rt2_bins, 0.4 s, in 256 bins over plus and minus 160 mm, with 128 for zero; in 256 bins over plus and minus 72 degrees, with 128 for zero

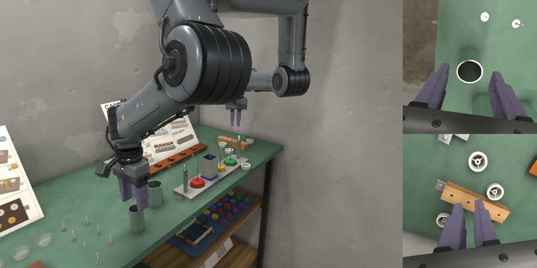R 322 -357 132, 0 0 -100, 71 71 0, 16. L 116 273 102, 0 0 -100, 98 18 0, 57. Base. Camera -459 534 521, 71 -61 -35, -66 -75 0

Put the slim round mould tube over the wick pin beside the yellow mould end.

0 128 128 128 128 128 128 211 128 128 123 128 128 128 100 128 128 128
